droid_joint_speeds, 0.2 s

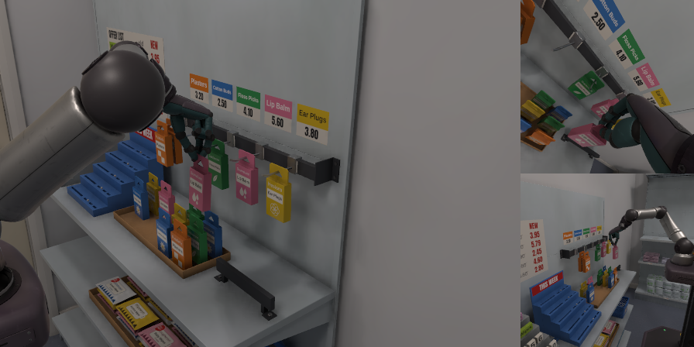R joints 48 52 101 109 -92 82 64, 521 71 293, 3 -25 -97, 100 -1 4, 0, tips 15 40 124, 24 52 126, 7 53 126, -10 43 56, -22 42 51. Torso joints 680. Base. Camera -1 -759 642, 60 71 -37, 77 -64 1

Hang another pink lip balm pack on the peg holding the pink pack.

[0.02, 0.10, -0.10, -0.24, -0.08, -0.10, -0.27, 1.00, 0.000, 0.000, 0.000, 0.000, 0.000, 0.000, 0.000, 0.000, 0.000, 0.000, 0.000, 0.000, 0.000, 0.000, 0.000, 0.000, 0.000, 0.000, 0.00]
